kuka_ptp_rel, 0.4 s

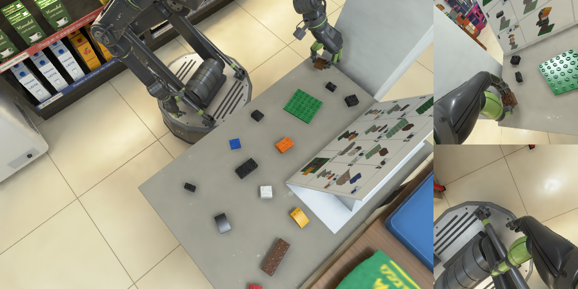R joints -45 13 -6 76 -133 23 -130, 9 -188 380, 2 78 -63, 27 -61 -75, 96, tips 15 -12 123, 21 106 124, 4 106 125, -13 107 122, -28 104 102. L joints 85 13 -100 97 46 -81 95, 504 -20 793, 0 0 -100, -100 -7 0, 26, tips 15 -25 124, 24 -67 125, 7 -67 125, -10 -40 58, -21 -40 53. Torso joints 314. Base. Camera 550 -764 1624, -22 34 -92, 86 51 -2

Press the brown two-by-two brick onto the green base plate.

R: PTP_REL {A1 0.01, A2 0.03, A3 -0.02, A4 -0.02, A5 0.06, A6 -0.01, A7 -0.03}
L: PTP_REL {A1 0.81, A2 -5.08, A3 1.97, A4 -4.66, A5 1.84, A6 -0.40, A7 -2.86}
L: GRIP(11.7)
L: SET_ring({ring_x 0.1, ring_y -0.6, ring_z -1.5})
L: SET_little({little_x -0.2, little_y -0.5, little_z -0.9})
